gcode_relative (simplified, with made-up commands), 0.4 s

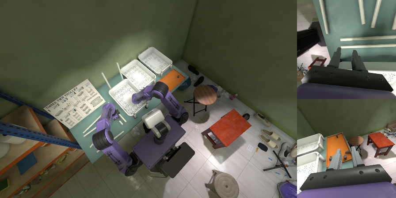R 389 -304 180, -19 -92 -34, -98 20 0, 31. L 453 102 124, -8 -6 -99, 97 -24 -7, 35. Base. Camera -21 129 1259, 34 -28 -90, -67 -74 -2

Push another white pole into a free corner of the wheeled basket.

T2 G91 G1 X10.6 Y1.6 Z-9.0 A-3.0 B1.9 C-15.7 S35.3
